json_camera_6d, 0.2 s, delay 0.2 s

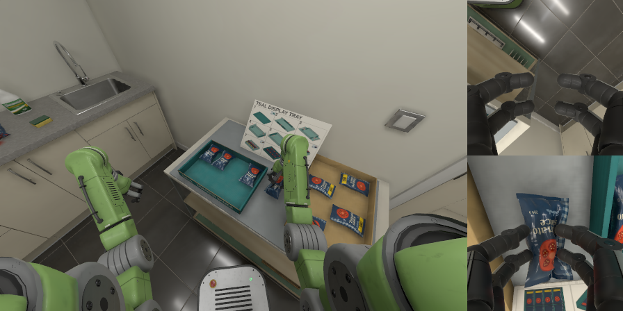R 218 127 755, 0 65 76, -78 -48 41, 29, tips 18 -25 145, 18 20 144, -18 24 146, -18 -25 146. L -430 180 652, 0 65 76, -100 7 -6, 24, tips 19 20 131, 18 -20 131, -18 -20 131, -18 19 130. Base. Camera 748, 0 -65 -76
{"right": {"position": [0.218, 0.127, 0.755], "rotation": [-0.631, 0.590, -0.503, -0.775, -0.482, 0.407], "gripper": 0.029, "thumb": [0.018, -0.025, 0.145], "index": [0.018, 0.020, 0.144], "middle": [-0.018, 0.024, 0.146], "ring": [-0.018, -0.025, 0.146]}, "left": {"position": [-0.430, 0.180, 0.652], "rotation": [0.096, 0.757, -0.646, -0.995, 0.073, -0.063], "gripper": 0.024, "thumb": [0.019, 0.020, 0.131], "index": [0.018, -0.020, 0.131], "middle": [-0.018, -0.020, 0.131], "ring": [-0.018, 0.019, 0.130]}, "base": [0.000, 0.000, 0.000]}

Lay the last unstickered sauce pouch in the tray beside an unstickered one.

{"right": {"position": [0.141, 0.079, 0.781], "rotation": [-0.603, 0.609, -0.516, -0.798, -0.460, 0.390], "gripper": 0.049, "thumb": [0.018, -0.032, 0.146], "index": [0.018, 0.032, 0.147], "middle": [-0.018, 0.037, 0.147], "ring": [-0.018, -0.037, 0.146]}, "left": {"position": [-0.431, 0.179, 0.653], "rotation": [0.096, 0.757, -0.646, -0.995, 0.072, -0.063], "gripper": 0.024, "thumb": [0.019, 0.020, 0.131], "index": [0.018, -0.020, 0.131], "middle": [-0.018, -0.020, 0.131], "ring": [-0.018, 0.020, 0.131]}, "base": [0.000, 0.000, 0.000]}
